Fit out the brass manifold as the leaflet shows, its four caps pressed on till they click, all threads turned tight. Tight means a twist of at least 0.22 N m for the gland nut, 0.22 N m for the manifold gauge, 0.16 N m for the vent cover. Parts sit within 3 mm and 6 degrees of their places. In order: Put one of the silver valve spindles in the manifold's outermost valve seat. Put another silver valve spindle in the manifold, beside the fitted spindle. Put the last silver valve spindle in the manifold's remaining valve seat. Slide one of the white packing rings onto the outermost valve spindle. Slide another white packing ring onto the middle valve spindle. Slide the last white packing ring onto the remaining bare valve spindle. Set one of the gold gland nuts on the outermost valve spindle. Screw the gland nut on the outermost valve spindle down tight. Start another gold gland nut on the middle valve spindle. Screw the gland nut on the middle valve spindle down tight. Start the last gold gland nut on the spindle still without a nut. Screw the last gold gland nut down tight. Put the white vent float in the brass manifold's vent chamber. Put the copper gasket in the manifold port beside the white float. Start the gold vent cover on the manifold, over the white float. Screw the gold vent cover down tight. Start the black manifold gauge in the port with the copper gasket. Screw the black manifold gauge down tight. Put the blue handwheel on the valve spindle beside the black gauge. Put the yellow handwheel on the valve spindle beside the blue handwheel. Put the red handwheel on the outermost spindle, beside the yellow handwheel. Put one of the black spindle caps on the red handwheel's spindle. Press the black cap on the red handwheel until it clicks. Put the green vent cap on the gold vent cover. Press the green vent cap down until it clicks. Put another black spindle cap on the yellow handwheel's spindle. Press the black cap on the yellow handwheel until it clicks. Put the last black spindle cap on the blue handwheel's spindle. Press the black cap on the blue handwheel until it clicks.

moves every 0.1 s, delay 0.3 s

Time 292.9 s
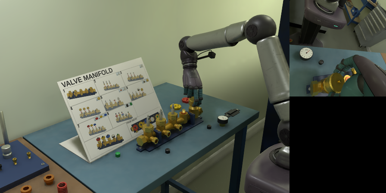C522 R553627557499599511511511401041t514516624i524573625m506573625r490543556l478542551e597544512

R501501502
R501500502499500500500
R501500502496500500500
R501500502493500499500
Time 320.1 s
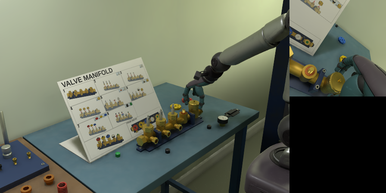C522 R553631558501600499431501572055t515512624i523582626m506582626r490540566l478539559e616530480

R501499500500450501500
R501499500500442501500e504512548
R501499500500437500500
R502500500500434500500
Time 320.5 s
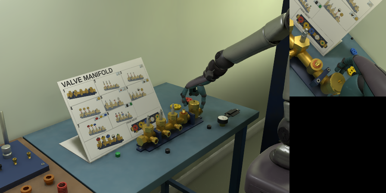C522 R553631558501600500407501536055t515512624i523582626m506582626r490540566l478539559e617532489

R502500499500433500500
R502501499500433500500
R502501499500433499500
R503501499500433499500
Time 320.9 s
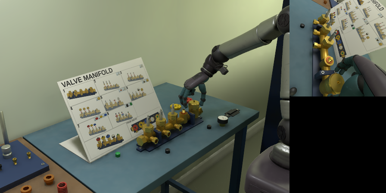C522 R552630558500600501404500472055t515512624i523582626m506582626r490540566l478539559e618536503

R503501500500434498500
R502500500500442498500
R501500500500454498500
R501500499500471498500
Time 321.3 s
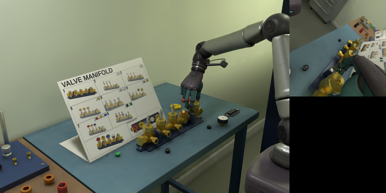C522 R553631558498600501463500407055t515512624i523582626m506582626r490540566l478539559e611548523

R501500499500485498500
hold
R501500500
hold
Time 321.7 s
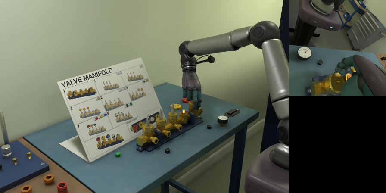C522 R553631558499600500513500401055t515512624i523582626m506582626r490540566l478539559e606552527

hold
hold
Rt500505500i500495500m500494500
hold
Rt500505500i500495500m500494500
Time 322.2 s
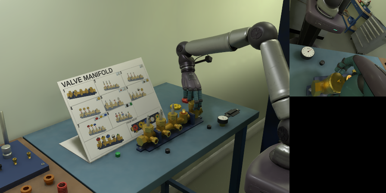C522 R553631558500600500515500401055t515512624i523582626m506582626r490540566l478539559e605552527

Rt500504500i500494500m500494500
Rt500499500i500494500m500494500
Ri500494500m500499500
Rt500510499i500495499m500495498
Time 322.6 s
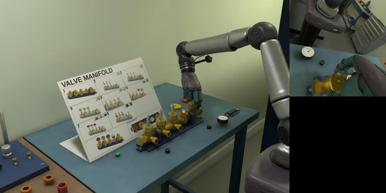C522 R553631558500600500515500401044t515516625i523575626m506575626r490540566l478539559e605552527

Rt501524495i499491497m500490496r500500497l500500498
Rt503535490i498485496m500484494l501500497
Rr500500497
R501499499500502501500t502533490i498483496m499482494r500500497l501501497
R501499499500507501500r500500497
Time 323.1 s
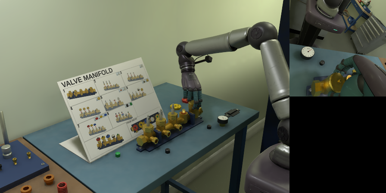C522 R553631558500600500515500401039t516518624i524573625m506573625r490540564l479539557e605552527

R501499499500514500500r500500497l500500498
R500499499500524500500m500483494r500500497l500500498
R500499499500534500500
R500499499500546500500r500501498l500501498
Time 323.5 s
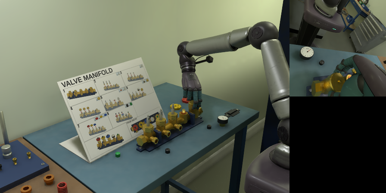C522 R553631558500600500508500400039t515518624i523572625m505573625r490540560l479540554e607552527

R500499499500554500500
R500499499500559501500
R500499500500561501500r499501499l500501499
R500499500500562501500
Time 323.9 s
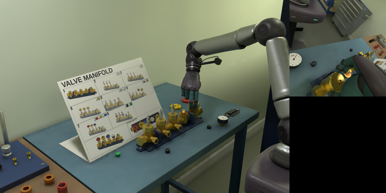C522 R553631558501600500460500408039t515518624i523572625m506573625r491541558l479541552e612547522

R500499500500561500500
R500499500501561500500r500502499
R501499500501561500500
R501499500501561500500
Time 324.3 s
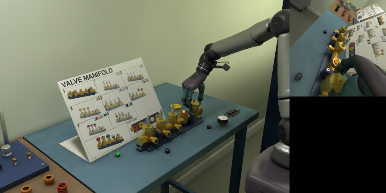C522 R553631558500600499408500460039t515518624i523572625m506573625r490541557l478542551e618538507

R501499500501558501500
R501499500501550501500
R502500500501541500500
R502500500501532500500
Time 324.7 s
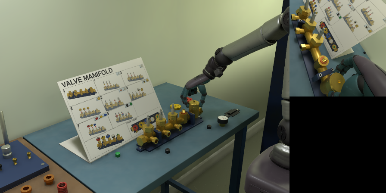C522 R553631558500600499405501532039t515518624i523572625m506573625r490543556l478542551e618532489

R501499500500526499500
R501499499500523500500
R501500499500523499500
R502500499500523500500
